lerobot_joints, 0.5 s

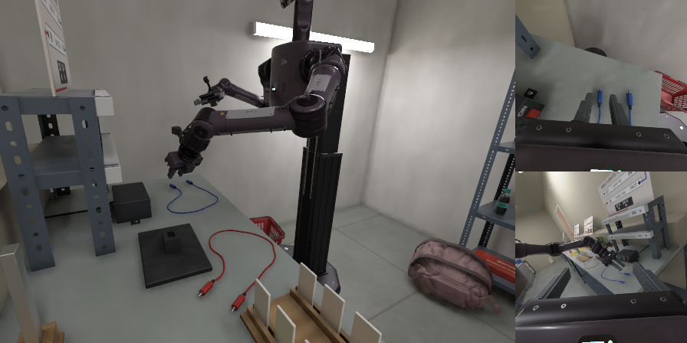R joints -33 43 46 125 -64 44 -118, 375 -248 305, 40 91 -7, 86 -40 -32, 110. L joints 51 43 -65 86 -47 0 -131, 566 71 61, 26 -64 -72, -92 -38 0, 29. Torso joints 766. Base. Camera 651 1008 374, -38 -87 -31, -92 38 4
{"right_j1.pos": -33.3, "right_j2.pos": 43.4, "right_j3.pos": 46.2, "right_j4.pos": 125.0, "right_j5.pos": -64.2, "right_j6.pos": 43.6, "right_j7.pos": -118.0, "right_grip.pos": 100, "left_j1.pos": 50.7, "left_j2.pos": 42.7, "left_j3.pos": -65.5, "left_j4.pos": 86.0, "left_j5.pos": -47.3, "left_j6.pos": -0.2, "left_j7.pos": -131.1, "left_grip.pos": 26, "t1.pos": 765.7, "forward.pos": 0.0, "left.pos": 0.0, "turn_left.pos": 0.0}

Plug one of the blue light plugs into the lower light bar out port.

{"right_j1.pos": -33.3, "right_j2.pos": 43.4, "right_j3.pos": 46.2, "right_j4.pos": 125.0, "right_j5.pos": -64.2, "right_j6.pos": 43.6, "right_j7.pos": -118.0, "right_grip.pos": 100, "left_j1.pos": 50.7, "left_j2.pos": 42.0, "left_j3.pos": -66.1, "left_j4.pos": 85.8, "left_j5.pos": -47.2, "left_j6.pos": -1.8, "left_j7.pos": -130.8, "left_grip.pos": 26, "t1.pos": 765.7, "forward.pos": 0.0, "left.pos": -0.2, "turn_left.pos": 0.0}
